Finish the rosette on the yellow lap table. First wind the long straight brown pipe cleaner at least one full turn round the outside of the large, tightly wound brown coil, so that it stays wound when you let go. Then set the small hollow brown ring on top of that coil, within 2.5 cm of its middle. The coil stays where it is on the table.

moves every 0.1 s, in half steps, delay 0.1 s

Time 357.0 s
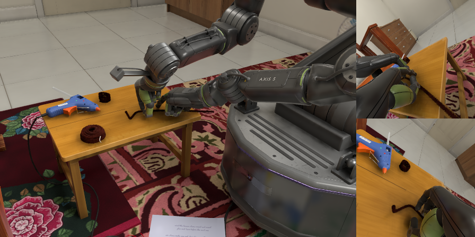C531 R482618448500600500465500594008t518530607i518563608m507543574r490541566l478539560e545563477 L502622447470594515584534459000t532422595i529391621m505460564r490463559l478463555e585556378

R510500513500524500500 L533496508
R510504515500528500500 L537502507
R509506512500528500500 L533504508
R506510509500520500500 L525508503
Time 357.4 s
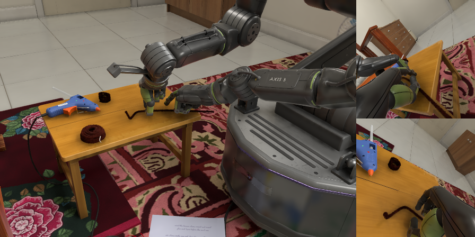C531 R484619451500600500483500599008t518530607i518563608m507543574r490541566l478539560e546564474 L510621449470594515585534459000t532422595i529391621m505460564r490463559l478463555e590558376

R504514505500512500500 L514510503
R501514502 L505510502
R500512500 L501508502
R500508500
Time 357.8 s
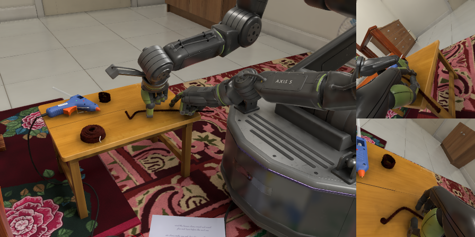C531 R484621451500600501489499599007t517531606i518563607m507543574r490541566l478539560e546563473 L512622449470594515584534459000t532422594i529391621m505460564r490463559l478463555e592559377

L500506500
Rt500501500 Lt501500500
hold
Rt500505500i500496501
Lt500501501
hold
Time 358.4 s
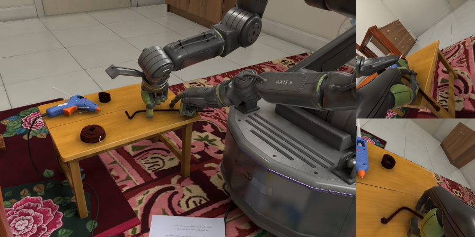C531 R484621451500600501489499599004t517533606i518561607m507543574r490541566l478539560e545563473 L512623449470594515584534459000t533421593i529390621m505460564r490463559l478463555e592559377

Ri500496500
Rt500501500i500496500 Lt500502502
Rt500501500i500496500
Rt500497500i500496501
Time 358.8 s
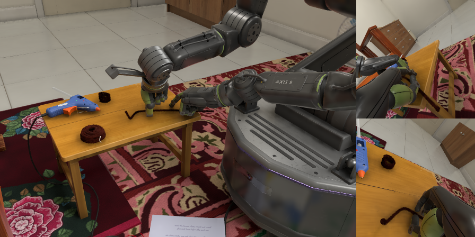C531 R484621451500600501489499599000t517536606i519557607m507543574r490541566l478539560e545563473 L512623449470594515584534459000t533421594i529390621m505460564r490463559l478463555e592559377

Ri500496501
Ri500496501 Lt500502502
Ri500496500
Ri500496500
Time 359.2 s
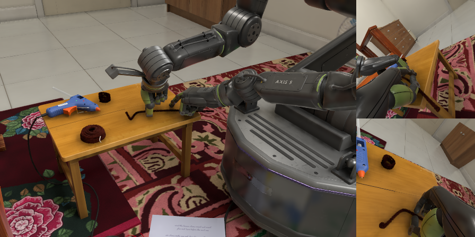C531 R484621452500600501489499599000t517533606i519553607m507543574r490541566l478539560e545563473 L512623449470594515584534459000t532422594i529390621m505460564r490463559l478463555e592559377

hold
Ri500496500
Lt501502502
Ri501496499
Rt500503499i500498499
Rt501506498i501496498m500500498r500500498l501500498
Rt500508496i501494496m500500497r500500497
R502508499497494499500i501493496m500500497l501500497
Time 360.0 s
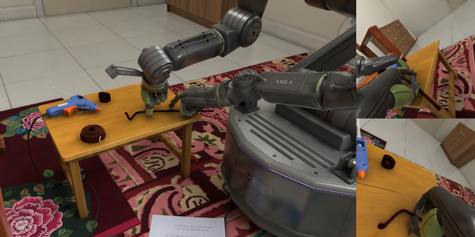C531 R484621451500600501489499599000t518534606i519551607m507543573r490541565l479539559e545563473 L511623449470594515584534459000t533422594i529390621m505460564r490463559l478463555e592559377

R502506499499476498500t500507497m500500497r500500497
R503502497500454500500m500500497r500500497l501500498e508502548 Lt500502503
R502502495500424500500m500500497l500500498
R500504496500400500500m500500497r500500497l500500498
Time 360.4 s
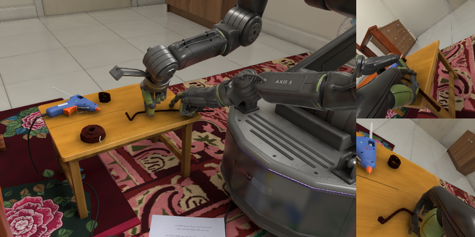C531 R484620451499600500466500594000t518535606i519551608m507543569r490541561l479539556e547564482 L512623449470594515584534459000t533422595i529390621m505460564r490463559l478463555e592559377

R503504497500390500500t501507496m500500497l500500498
R505504496500390500500i502492496m500500497r500501497l500501498e490470622
R507504495502390499500m500500497l500501498 Lt500501501
R507504495500390500500l500501498
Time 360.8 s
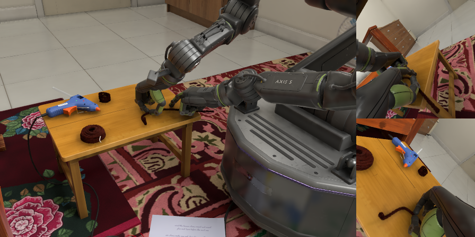C531 R484620450499600501409499541000t518535606i519551608m507543565r490541558l479540553e546558507 L512623449470594515584534459000t533422595i529390621m505460564r490463559l478463555e592559377

R507504495499388498500t500508496m500501498r499501498e447426605
R508504499499400498500l500501499e437422585
R505504502499440498500r499501499l500501499e459448549
R503504501497486499500r500501499
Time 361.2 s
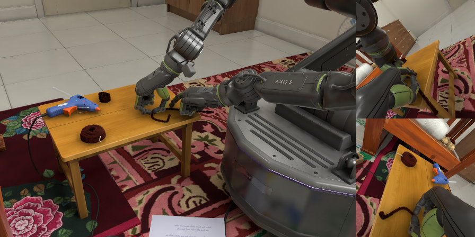C531 R485620450499600501405500469000t518535606i519551608m507544563r490542556l478541551e536545524 L512623449470594515584534459000t533422595i529390621m505460564r490463559l478463555e592559377

R498504501498530501500
R494504500500562500500r500501500
R483504500500584500500
R472502500500588500500e524556413
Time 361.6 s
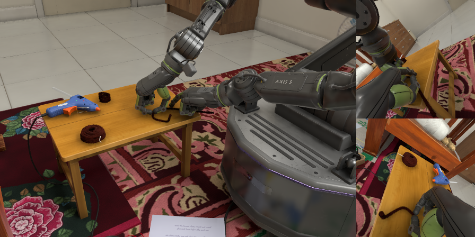C531 R485620449500600500400500494000t518535607i519551608m507544563r490543556l478542551e543553515 L512623449470594515584534459000t533422595i529390621m505460564r490463559l478463555e592559377

R464502497500564500500 Lt500502501
R457502494501534502500
R458502493501514502500
R466504496500506500500i502492495
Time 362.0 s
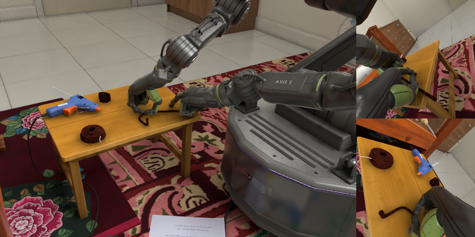C531 R478620448500600500405500532000t518534607i519550608m507544563r490543556l478542551e542558503 L511623449470594515585534459000t532422594i529390621m505460564r490463559l478463555e591559377

R480504497 Lt501502502
hold
hold
hold
